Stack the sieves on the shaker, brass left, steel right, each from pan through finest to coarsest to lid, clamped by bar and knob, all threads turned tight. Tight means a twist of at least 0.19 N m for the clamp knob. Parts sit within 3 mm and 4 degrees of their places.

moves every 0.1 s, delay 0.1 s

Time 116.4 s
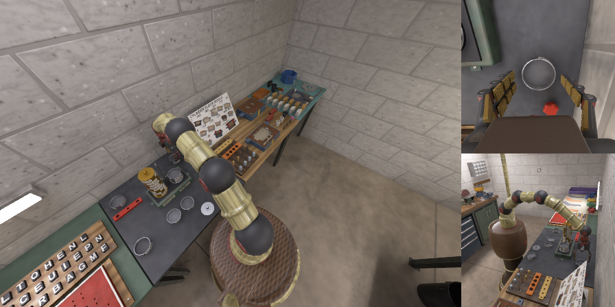C552 R396724419500600500424500565096e455602350

hold
R501503500
R500511500
R500517500500500500473
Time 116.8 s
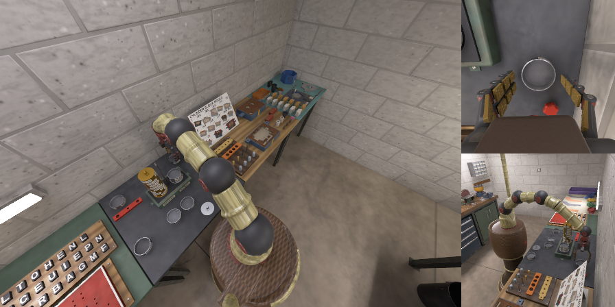C552 R395726419500600500424500565096e455602350

R500517500
R501511499
hold
R501499499
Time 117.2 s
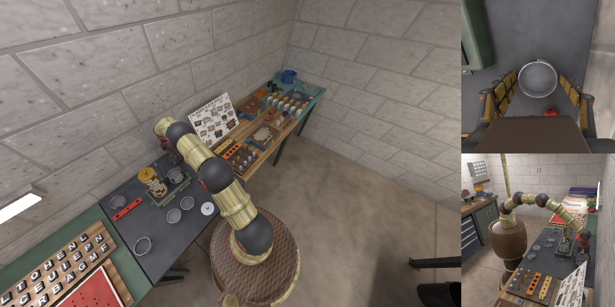C552 R396733419500600499424501565089e454607351

R501498499
hold
hold
hold
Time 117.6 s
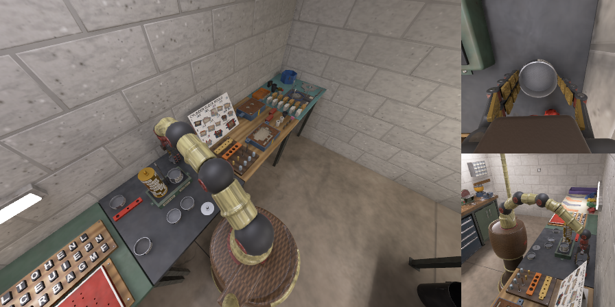C552 R395732420500600500424500565078e454607351

R501490499
R501478497
R503464491
R507456481
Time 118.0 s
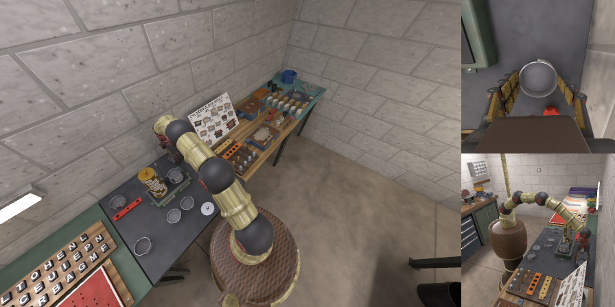C552 R396727418500600500424500565078e455604350

R510453473
R511455469
R512460465
R513464463
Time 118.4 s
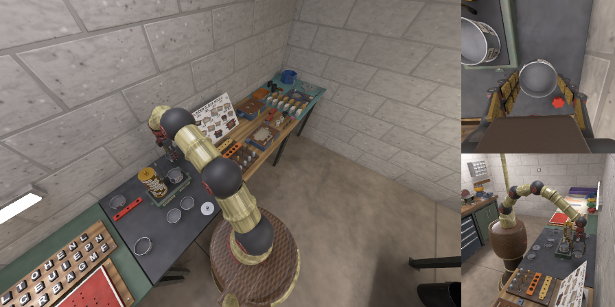C552 R399711409500600501424499565078e459585342

R515472458
R516479455
R516490455
R515498459
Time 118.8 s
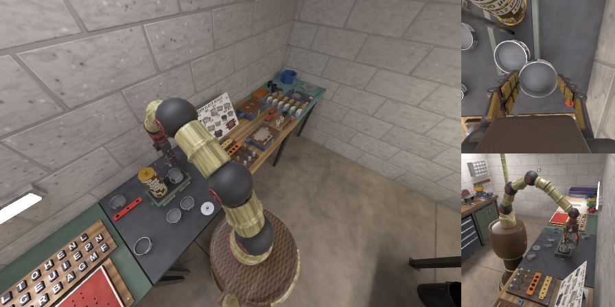C552 R405698390500600501424499565078e465569329

R513504466
R510504473
R507502481
R505500488
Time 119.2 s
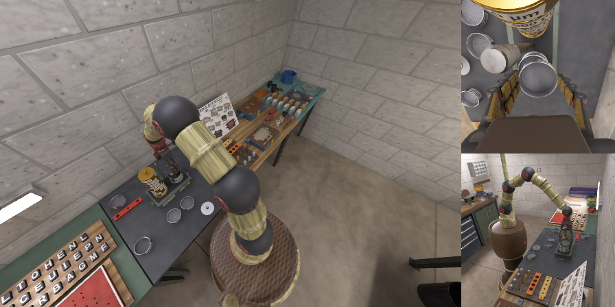C552 R410700376500600500424500565078e468563322

R503499495
hold
hold
hold
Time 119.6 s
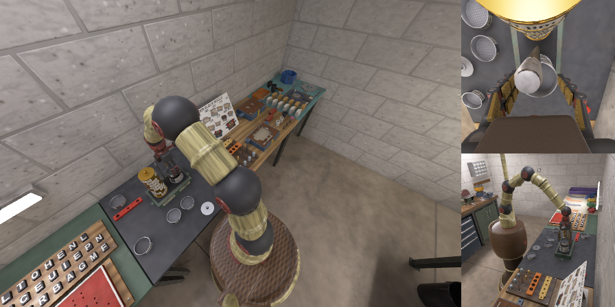C552 R411700374500600500424500565078e469562320

hold
hold
hold
R502498500
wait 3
R502503500
R502508500
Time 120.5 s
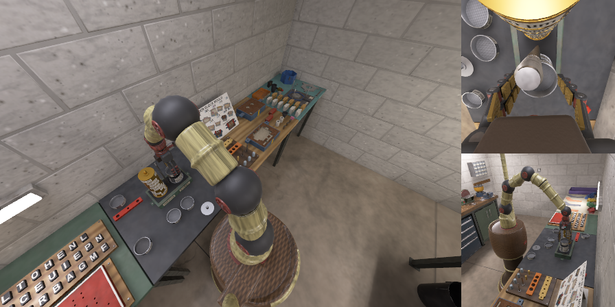C552 R411701374500600500424500565078e469562320

R501510500
R501507500
R501504500
R501503500500500501517
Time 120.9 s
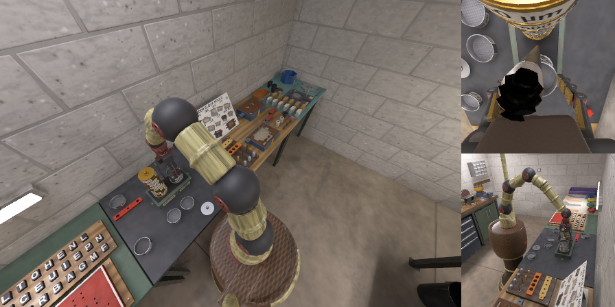C552 R411705374500600500424501565078e468564322

hold
hold
R502499500
hold
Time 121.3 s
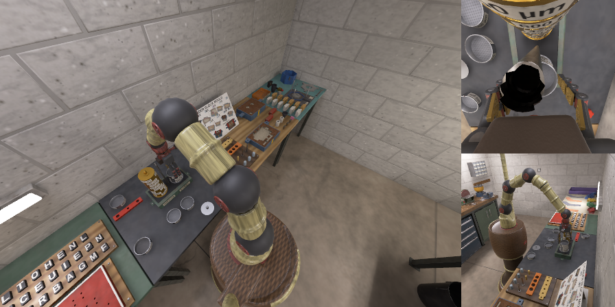C552 R411706374500600499424500565084e467564322

hold
hold
hold
R501488499
R503477498
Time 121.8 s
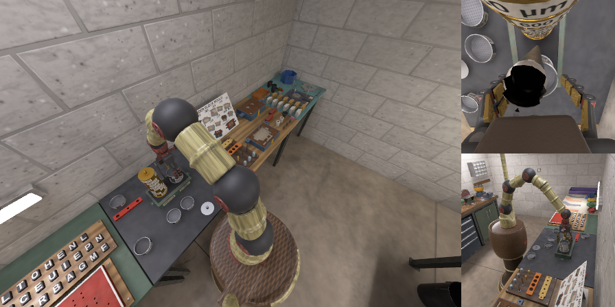C552 R411706374500600500424500565095e467564322

R512467494
R521466486
R525472474
R525485462
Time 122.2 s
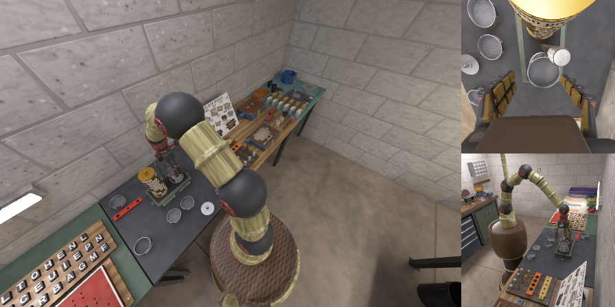C552 R414696372499600500424500565095e475556316

R519498453
R510506449
R502510448
R495512448
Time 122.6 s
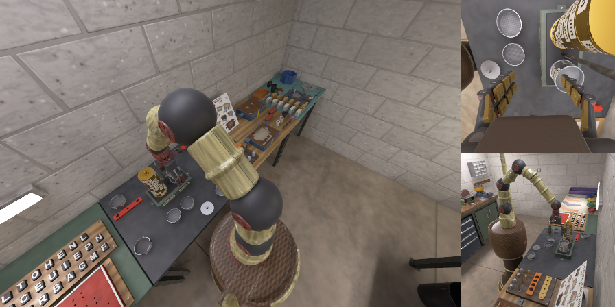C551 R422692353499600500424499565095e481549305

R489514450
R485515451
R481515453499500500500
R478515454
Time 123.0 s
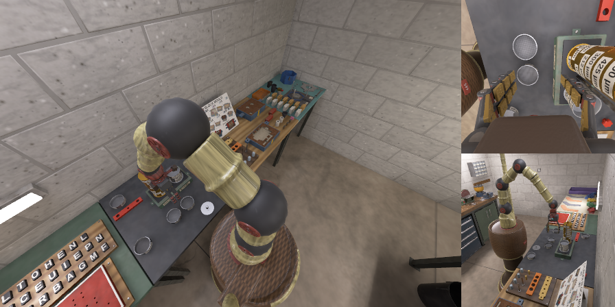C551 R419698333500600500424500565095e477549297

R476517455
R475517456
R475518457
R473518458
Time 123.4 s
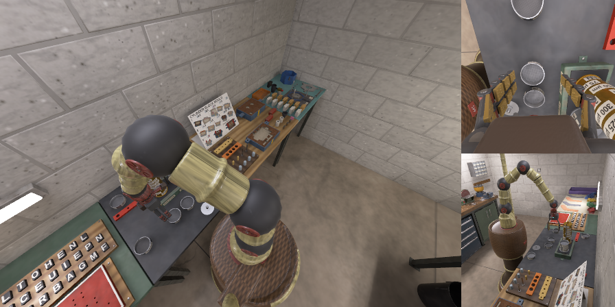C551 R408706311501600500424500565095e468554291

R473520459
R473521460
R475520462
R477517465
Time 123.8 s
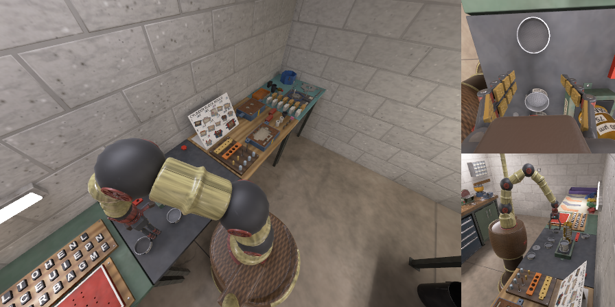C551 R396715294501600500424500565095e457561284

R481513471
R485510477
R489506484
R494503490
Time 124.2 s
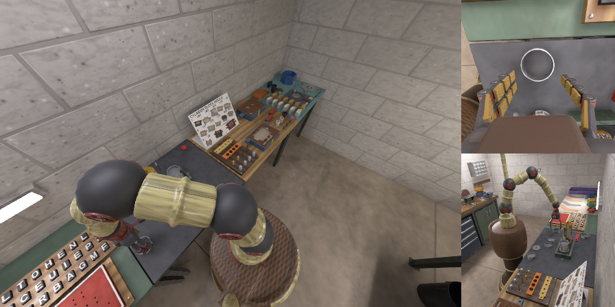C551 R388722281500600500424500565095e449567278

R497500495
hold
hold
hold
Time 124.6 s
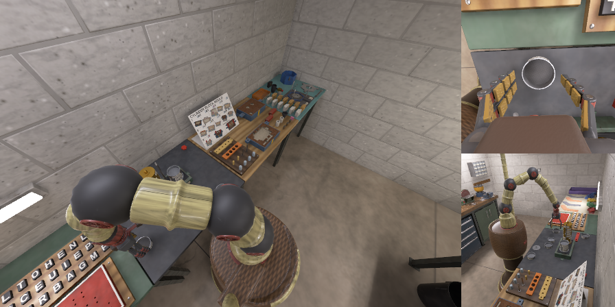C551 R386724278500600500424500565095e447569276

hold
R501508500
R501517500500500500473
R501520500
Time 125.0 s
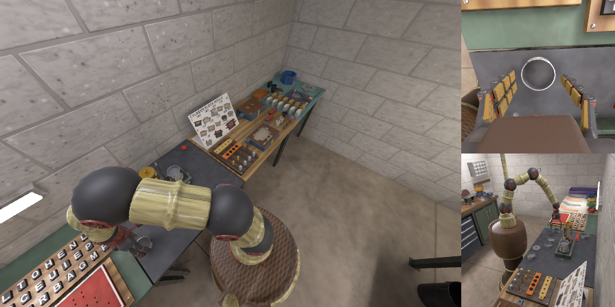C551 R385726278500600499424500565095e446570276

R500515500
R502508500
hold
hold
